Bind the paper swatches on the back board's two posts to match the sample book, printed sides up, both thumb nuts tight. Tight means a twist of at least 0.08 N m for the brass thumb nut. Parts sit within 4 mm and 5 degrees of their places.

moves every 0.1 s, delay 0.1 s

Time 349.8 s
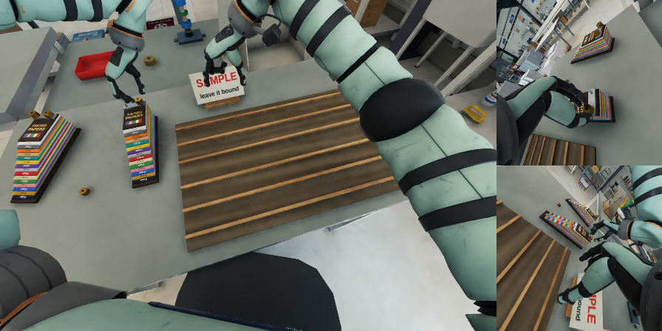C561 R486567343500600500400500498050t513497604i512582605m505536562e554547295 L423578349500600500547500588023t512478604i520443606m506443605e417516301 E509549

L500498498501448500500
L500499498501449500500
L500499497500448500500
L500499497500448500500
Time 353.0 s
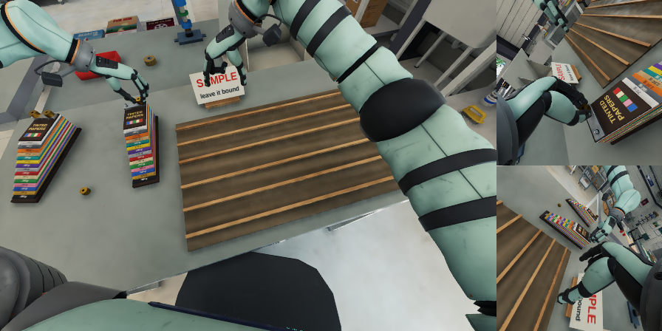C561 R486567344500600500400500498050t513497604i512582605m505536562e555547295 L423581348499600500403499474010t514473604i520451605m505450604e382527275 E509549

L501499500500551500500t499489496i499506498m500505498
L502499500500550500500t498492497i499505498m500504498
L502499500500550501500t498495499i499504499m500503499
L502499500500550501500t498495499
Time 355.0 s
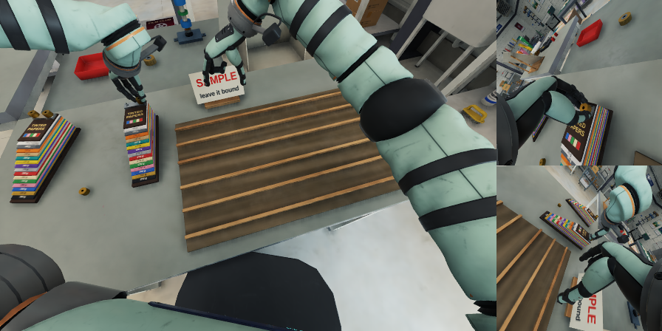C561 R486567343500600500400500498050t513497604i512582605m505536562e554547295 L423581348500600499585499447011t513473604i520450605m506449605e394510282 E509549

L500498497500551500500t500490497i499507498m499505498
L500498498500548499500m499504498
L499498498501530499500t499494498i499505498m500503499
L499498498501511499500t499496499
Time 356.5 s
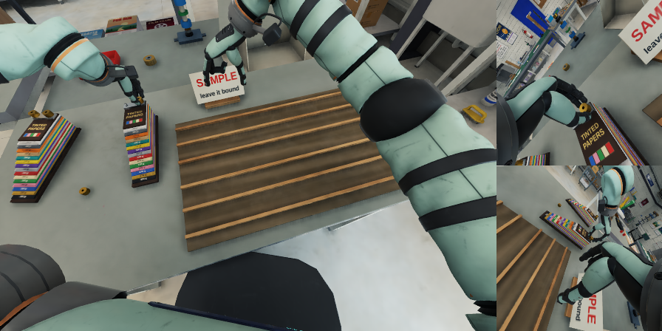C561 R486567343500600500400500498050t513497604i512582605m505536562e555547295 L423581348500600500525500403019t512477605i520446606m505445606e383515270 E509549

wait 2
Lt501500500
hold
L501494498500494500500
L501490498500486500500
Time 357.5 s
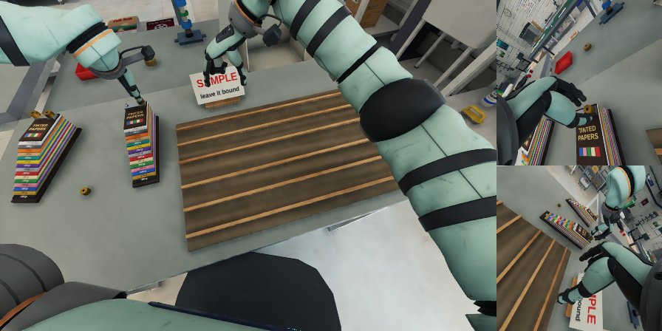C561 R486567343500600500400500498050t513497604i512582605m505536562e555547295 L423578349501600500578499437023t513479604i520443606m505443605e393509281 E509549

L501498499500447501500
L501498499500447501500
L501498499499447501500
L501499499499447501500
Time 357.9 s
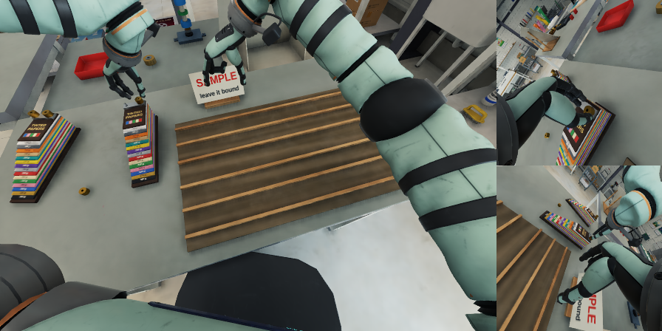C561 R486566343500600500400500498050t513497604i512582605m505536562e554547295 L423578349501600500599499514023t513479604i520443606m505443605e408508293 E509549

L501499499500448501500
L501498499500448500500
L500498499500448500500
L500499499500448501500
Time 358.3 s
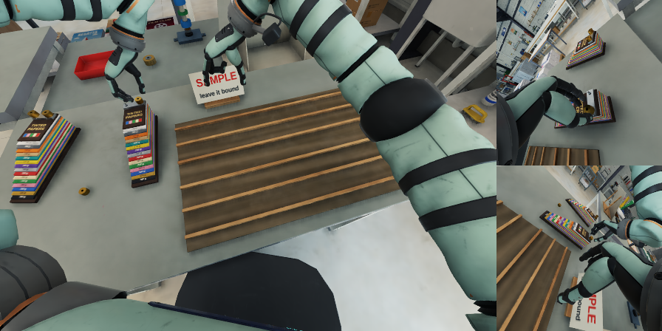C561 R486566343500600500400500498050t513497604i512582605m505536562e554547295 L423578349501600500558500582023t513479604i520443606m505443605e416514300 E509549

L500499498500448500500
L500499498501449500500
L500499498501449500500
L500499497500448500500
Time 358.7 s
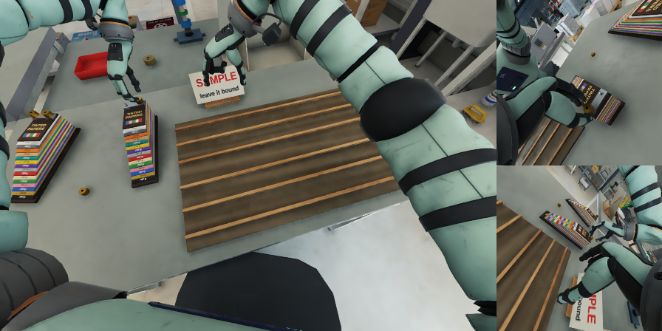C561 R486566343500600500400500498050t513497604i512582605m505536562e554547295 L423578349500600500480500598023t513479604i520443606m505443605e413522301 E509549

L499499497500448500500
L499499497501449500500
L500498497501448500500
L501497497501447499500
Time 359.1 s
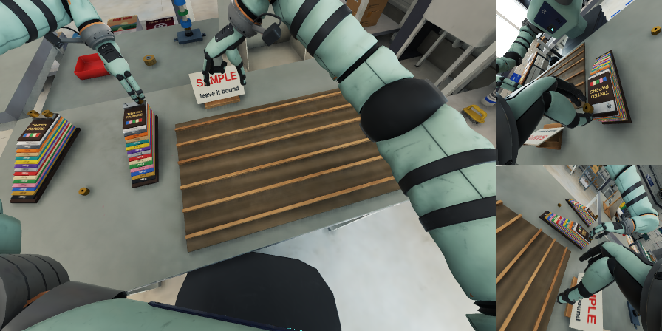C561 R486566343500600500400500498050t513497604i512582605m505536562e555547295 L422578349499600500422499562023t513479604i520443606m505443605e401527295 E509549

L501497498502447499500
L501497498502447499500
L502497498502448499500
L502497498502448500500
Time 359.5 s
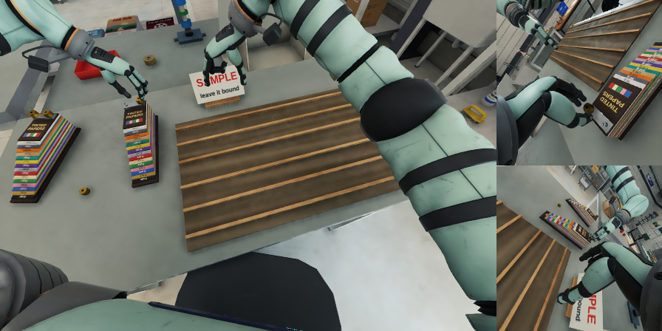C561 R486566343500600500400500498050t513497604i512582605m505536562e555547295 L422578349499600499401499485023t513479604i520443606m505443605e385528279 E509549

L502497498501447500500
L502497498502450499500
L503497498503469499500
hold
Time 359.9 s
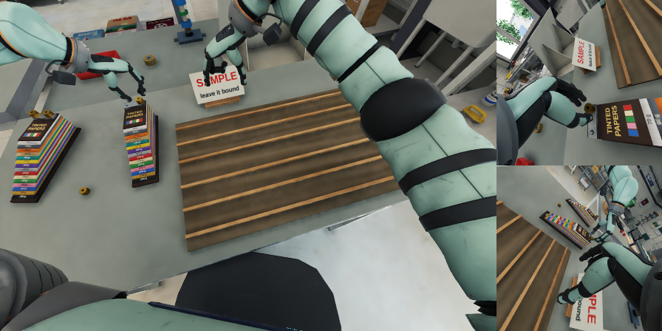C561 R486566343500600500400500498050t513497604i512582605m505536562e555547295 L422578349500600499440499420023t513479604i520443606m505443605e378523265 E509549

L502498499501499500500
L501498499
hold
hold
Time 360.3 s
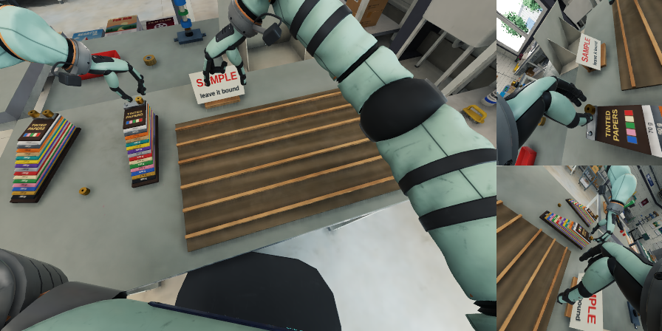C561 R486567343500600500400500498050t513497604i512582605m505536562e555547295 L422578348500600500441500419023t513479604i520443606m505443605e378523264 E509549

hold
hold
L501498498
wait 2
L503502498t500498500i500504500m500503500
L504505498t500495500i500506500m500505500
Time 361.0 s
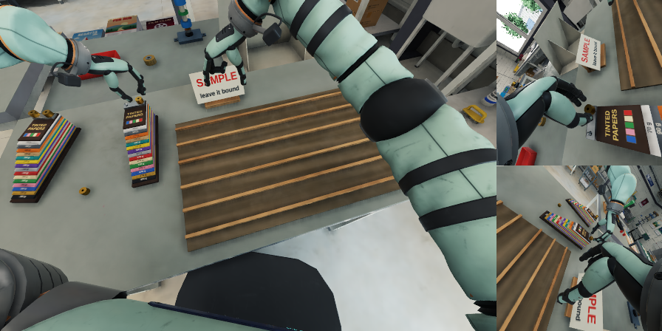C561 R486567343500600500400500498050t513497604i512582605m505536562e555547295 L423578348500600500441500419023t513479604i520443606m505443605e378523264 E509549

L502506498i500506500m500505500
L501506498t500496500m500504500
L501503499t500496499i499504499m500502499
Lt501489496i499506497m500506497
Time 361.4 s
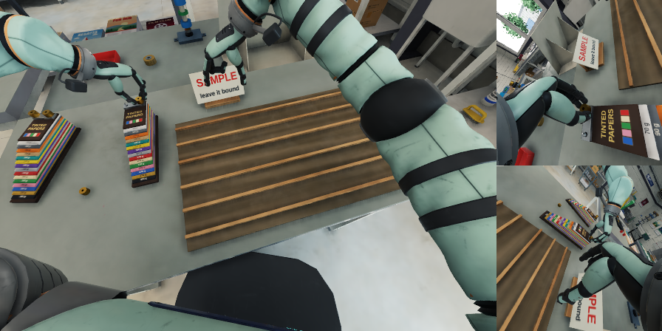C561 R486567343500600500400500498050t513497604i512582605m505536562e555547295 L423581348500600500441500419013t513474605i520449606m505448606e378524265 E509549

Lt501483494i498509497m499509496
L501498499500503500500
L501498499500521500500t501481493i498509497m499510496
L500499499500540501500m500509496
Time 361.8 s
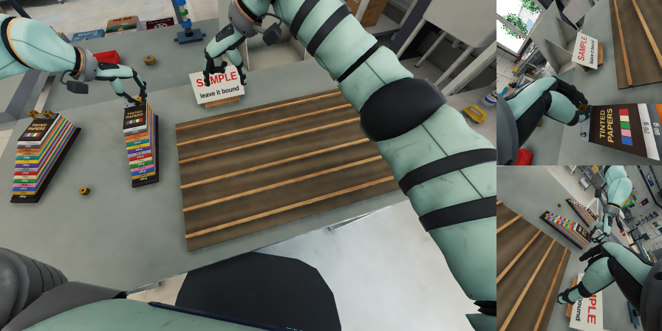C561 R486566343500600500400500498050t513497604i512582605m505536562e555547295 L423582348500600500439500420009t513472604i520451605m505449605e378524265 E509549

L500498500500549500500t501483494
L500498501500551500500t499486495i499508497m500507497
L500499501500551500500t498488496i499506498m500506498e523510538
L501498500500551500500t497491497i499505499m500505499
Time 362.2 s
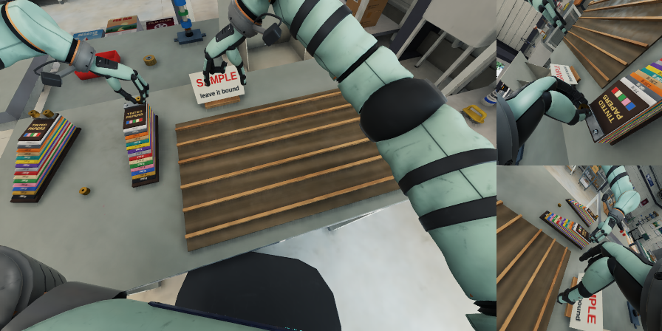C561 R486567343500600500400500498050t513497604i512582605m505536562e555547295 L423582348500600500401500486008t515471604i520451605m505449605e385529279 E509549

L502498500500551500500t497493498i499504499m500504499
L502499500500551501500t497494498i499503499m500503499
L502499500500551501500t497496499i500502499m501502499
L502498500500551501500t497497499
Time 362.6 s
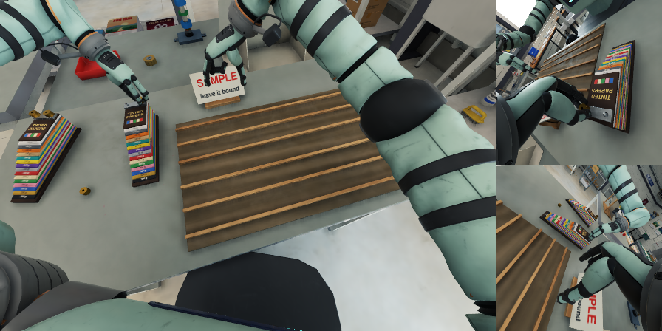C561 R486567343500600500400500498050t513497604i512582605m505536562e555547295 L423582348501600501420500560009t514472604i520451605m505449605e399530295 E509549

L503498500500550501500t497498499i500501499m501501499
L503498500500550502500
L503498499500551502500t498496499
L502498498500551501500t499493498i499504499m499505499
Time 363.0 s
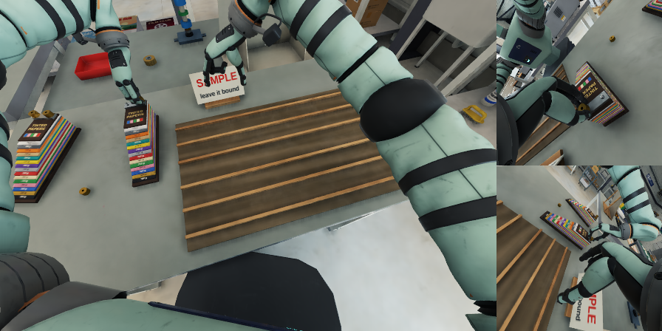C561 R486567343500600500400500498050t513497604i512582605m505536562e555547295 L423582349501600501485500599011t513473604i520450605m506448605e413524302 E509549

L501497497500551501500t500487496i499506499m499507498
L501497497500547501500t500484494i498507498m499508497
L501498498500529501500t500485495
L501498498500510501500t499488496i499504499m500506498
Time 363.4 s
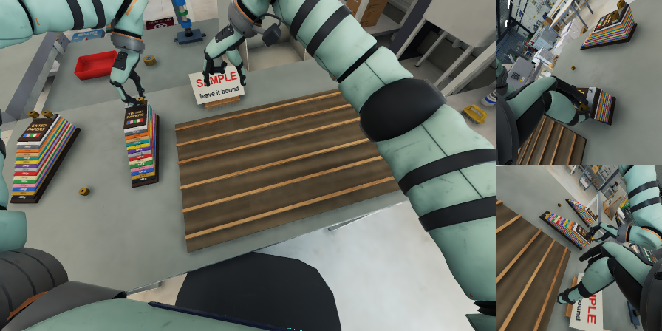C561 R486567343500600500400500498050t513497604i512582605m505536562e554547294 L423582349501600500548499588009t513472604i520453605m505449605e415518301 E509549

Lt499490497i500503499m500505498
Lt498493498i500501500m500504499
Lt499495499m500503499
Lt500498500m500501500
